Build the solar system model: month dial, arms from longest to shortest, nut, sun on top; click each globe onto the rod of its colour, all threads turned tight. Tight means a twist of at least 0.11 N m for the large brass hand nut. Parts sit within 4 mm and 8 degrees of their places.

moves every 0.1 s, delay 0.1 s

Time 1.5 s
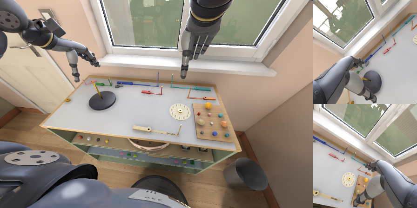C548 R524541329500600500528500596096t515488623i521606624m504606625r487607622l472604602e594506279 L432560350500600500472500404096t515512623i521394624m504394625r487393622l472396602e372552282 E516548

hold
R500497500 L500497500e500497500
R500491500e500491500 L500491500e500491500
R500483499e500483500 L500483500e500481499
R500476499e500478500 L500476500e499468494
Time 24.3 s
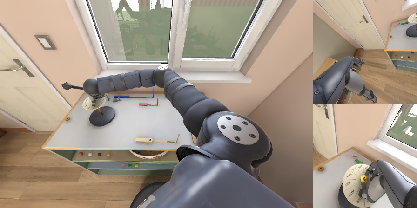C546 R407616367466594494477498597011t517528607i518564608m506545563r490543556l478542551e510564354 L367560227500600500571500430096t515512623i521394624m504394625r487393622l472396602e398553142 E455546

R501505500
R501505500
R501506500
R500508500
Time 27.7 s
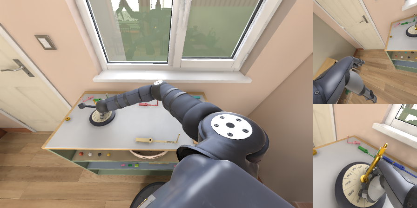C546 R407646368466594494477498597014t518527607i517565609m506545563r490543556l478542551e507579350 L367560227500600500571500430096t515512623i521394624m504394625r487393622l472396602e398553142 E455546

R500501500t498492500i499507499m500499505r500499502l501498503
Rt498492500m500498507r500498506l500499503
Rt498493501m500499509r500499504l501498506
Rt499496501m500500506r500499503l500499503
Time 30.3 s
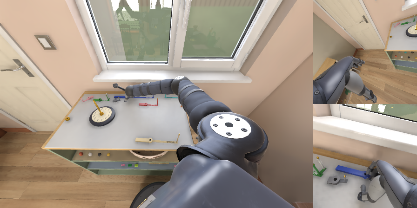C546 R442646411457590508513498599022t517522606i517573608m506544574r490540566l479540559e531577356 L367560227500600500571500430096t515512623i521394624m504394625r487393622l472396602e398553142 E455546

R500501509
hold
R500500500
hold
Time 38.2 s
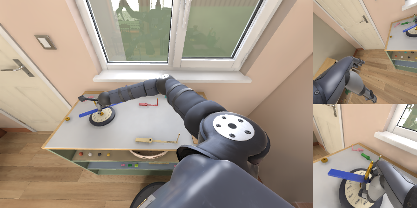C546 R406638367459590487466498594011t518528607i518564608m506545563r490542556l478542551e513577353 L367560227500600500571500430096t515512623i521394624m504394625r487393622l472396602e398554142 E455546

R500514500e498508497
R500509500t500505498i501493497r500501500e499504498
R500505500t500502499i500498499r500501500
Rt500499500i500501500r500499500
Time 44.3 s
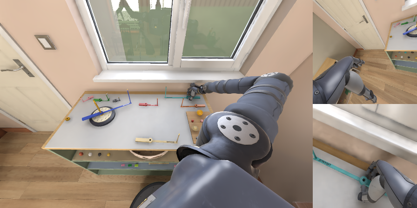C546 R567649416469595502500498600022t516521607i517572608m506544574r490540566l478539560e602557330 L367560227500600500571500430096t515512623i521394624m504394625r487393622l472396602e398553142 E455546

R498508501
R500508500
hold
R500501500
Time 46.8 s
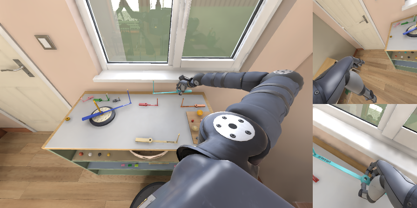C546 R540629408470595497484498599011t518528607i519564608m506544564r490541558l478541552e605553326 L367560227500600500571500430096t515512623i521394624m504394625r487393622l472396602e398553142 E455546

R448485485500482500500
R448486485500483501500r499502499
R448487485499483501500
R448487485499482500500
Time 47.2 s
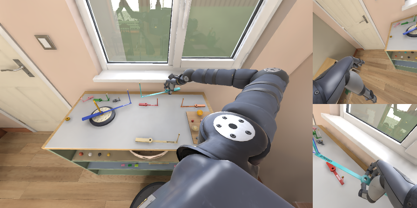C546 R518623401471595490460498591012t518528607i518564608m506545563r490542556l478542551e600555332 L367560227500600500571500430096t515512623i521394624m504394625r487393622l472396602e398553142 E455546

R447486485500482500500
R448486484500483500500
R448486484500483500500
R448486485500483501500
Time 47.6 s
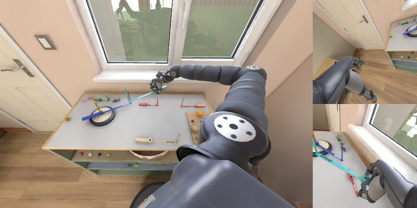C546 R492617393476595481434498575012t518528607i518564608m506545563r490543556l478542551e588558343 L367560227500600500571500430096t515512623i521394624m504394625r487393622l472396602e398553142 E455546

R448486486500483501500
R448486485500483500500e463501522
R448486485500483500500e459499521
R448486485500483501500e457500519
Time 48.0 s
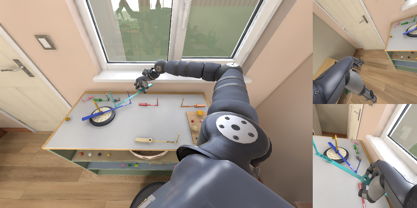C546 R472611387481595476419498559012t518528607i518564608m506545563r490543556l478542551e576559350 L367560227500600500571500430096t515512623i521394624m504394625r487393622l472396602e398554142 E455546

R448487485500483501500
R448486485500483500500
R448488484500483500500
R447490484501484501500
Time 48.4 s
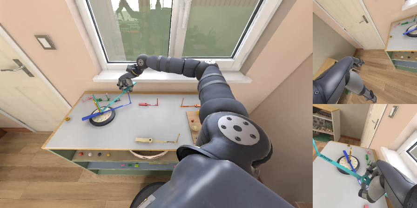C546 R450605381487595472407498536012t518528607i518564608m506545563r490543556l478542551e556559358 L367560227500600500571500430096t515512623i521394624m504394625r487393622l472396602e398553141 E455546

R447493484501486500500e444500504
R447496484500490500500e444498500
R449501485500494500500e449500496
R454509486e456505493
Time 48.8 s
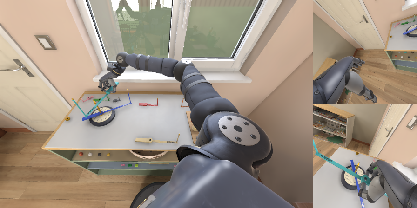C546 R427603373493595470402498518012t518528607i518564608m506545563r490543556l478542551e532560359 L367560227500600500571500430096t515512623i521394624m504394625r487393622l472396602e398554142 E455546

R464514489e465507493
R478516494e480507494
R491513498500500501500
R498506500
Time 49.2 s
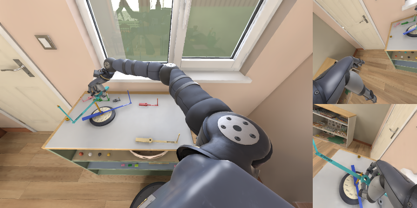C546 R414610369494595470401498516012t518528607i518564608m506545563r490543556l478542551e517562357 L367561227500600500571500430096t515512623i521394624m504394625r487393622l472396602e398554142 E455546

hold
hold
hold
R499499499
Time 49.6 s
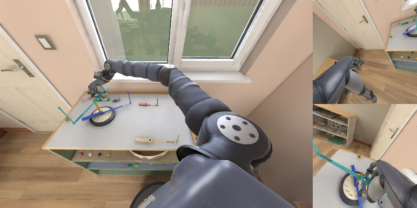C546 R413610369493595470401498516012t518528607i518564608m506545563r490543556l478542551e516563356 L367560227500600500571500430096t515512623i521394624m504394625r487393622l472396602e398554142 E455546

R497499499
R495499498500499500500
R495499498500498500500
R495500497
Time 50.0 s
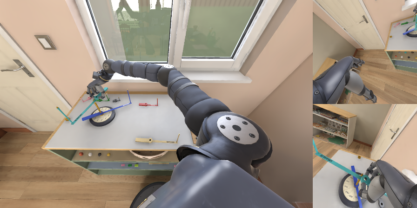C546 R412610369493595470401498515012t518528607i518564608m506545563r490543556l478542551e515563356 L367560227500600500571500430096t515512623i521394624m504394625r487393622l472396602e398554142 E455546

R495500498500499500500
R495499498500498500500
R495499498
R495499498500499500500
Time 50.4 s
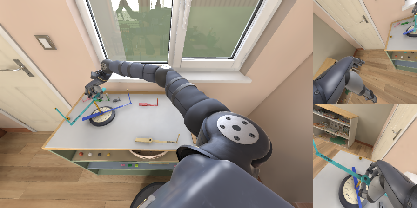C546 R410610368494595469401498513012t518528607i518564608m506545563r490543556l478542551e512564355 L367560227500600500571500430096t515512623i521394624m504394625r487393622l472396602e398554142 E455546

R494499498500499500500
R494499498500499500500
R495500498500499500500
R497501498
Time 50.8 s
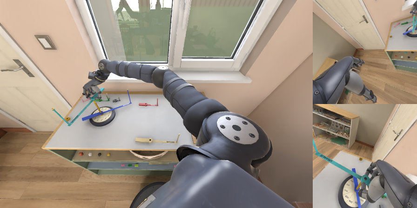C546 R407610367495595469401498511012t518528607i518564608m506545563r490543556l478542551e509564354 L367560227500600500571500430096t515512623i521394624m504394625r487393622l472396602e398554142 E455546

R499504499500499500500
R500505500
R500505500
R500505500
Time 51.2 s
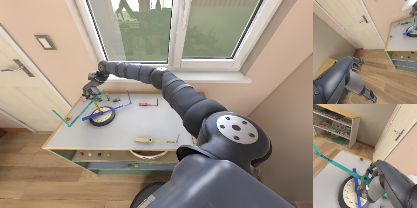C546 R407612367495595469401498510012t518528607i518564608m506545563r490543556l478542551e507565353 L367560227500600500571500430096t515512623i521394624m504394625r487393622l472396602e398554142 E455546

R500505500
R500505500
R500505500
R500505500
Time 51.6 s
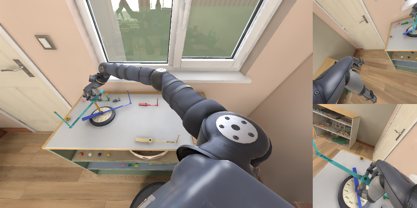C546 R407615367495595469401498510012t518528607i518564608m506545563r490543556l478542551e507566353 L367560227500600500571500430096t515512623i521394624m504394625r487393622l472396602e398554142 E455546

R501505500
R501506500
R500505500
R500505500
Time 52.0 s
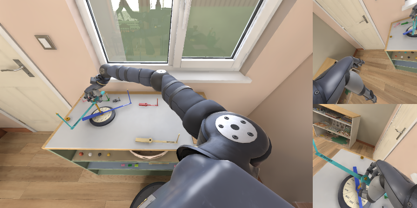C546 R407617367495595469401498510012t518528607i518564608m506545563r490543556l478542551e507567353 L367560227500600500571500430096t515512623i521394624m504394625r487393622l472396602e398554142 E455546

R500505500
R500504500
hold
hold
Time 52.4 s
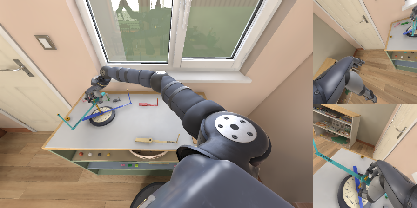C546 R407619367495595469401498510012t518528607i518564608m506545563r490543556l478542551e507569352 L367560227500600500571500430096t515512623i521394624m504394625r487393622l472396602e398554142 E455546

hold
R500507500
R500515500
R500523500e498508497
